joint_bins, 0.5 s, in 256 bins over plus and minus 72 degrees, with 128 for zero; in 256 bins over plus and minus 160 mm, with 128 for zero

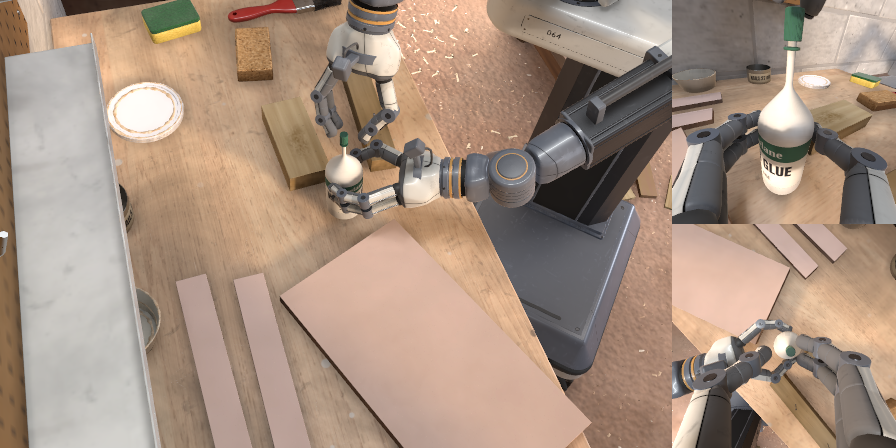R joints 23 105 63 10 -89 63, 558 -343 1076, 32 5 -94, 8 -100 -3, 26, tips 0 -22 145, 12 21 147, -12 22 147. L joints -34 73 125 87 -36 -8, 559 -345 961, 30 -92 -26, -95 -32 0, 44, tips 0 32 145, 12 -28 146, -12 -30 146. Torso joints 673. Camera 1106 -106 1780, -49 -22 -85, -47 88 5

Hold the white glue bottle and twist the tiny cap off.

120 128 114 110 135 175 49 128 129 129 128 127 128 128 127 128 128 128 128 128 128 128 60 128 128 128 128 128 128 128 128 128 128
